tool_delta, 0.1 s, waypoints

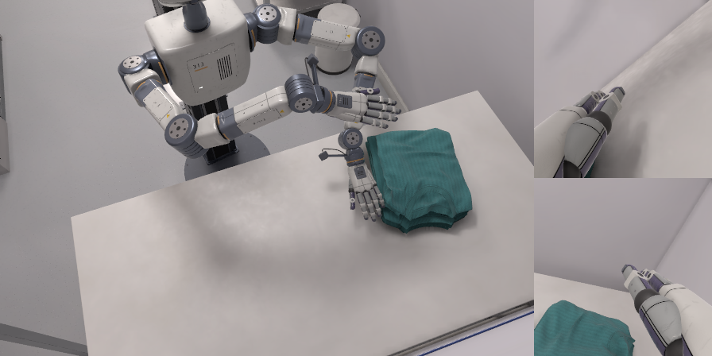R 215 950 689, 33 92 20, 94 -31 -14, 30, tips 55 104 74, 27 144 97, 5 154 102, -18 145 97, -40 123 85. L 262 1324 587, 10 91 -39, -24 41 88, 30, tips 56 -104 75, 26 -143 96, 4 -153 102, -18 -145 98, -40 -123 85. Base. Camera 1333, -3 89 46, 100 4 0

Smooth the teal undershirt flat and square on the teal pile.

R499499500500500501501t500500500i500499501m499500500r500500500l500500500 L506501479500499499499t500500500i500500500m500500500r500500500l500500500 B500500500
